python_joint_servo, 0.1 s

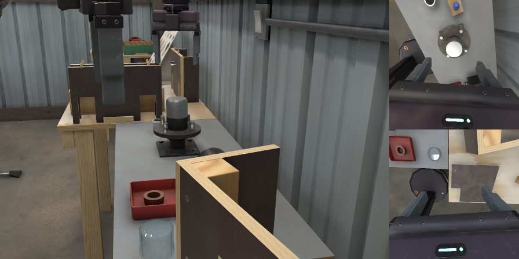R joints -5 135 21 118 -76 45 126, 390 -323 300, 0 0 -100, 14 -99 0, 110. L joints 135 30 -132 88 -75 38 -153, 538 226 248, 0 0 -100, 93 -37 0, 90. Torso joints 703. Base. Camera 414 -759 382, 16 94 -31, 99 -17 1
right.servo_j([-0.084, 2.357, 0.367, 2.054, -1.324, 0.783, 2.203])
right.gripper.move(0.110)
left.servo_j([2.349, 0.521, -2.312, 1.529, -1.313, 0.663, -2.673])
left.gripper.move(0.090)
torso.move(0.703)
base.move(0.000, 0.000, 0.000)

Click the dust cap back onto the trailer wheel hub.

finish()
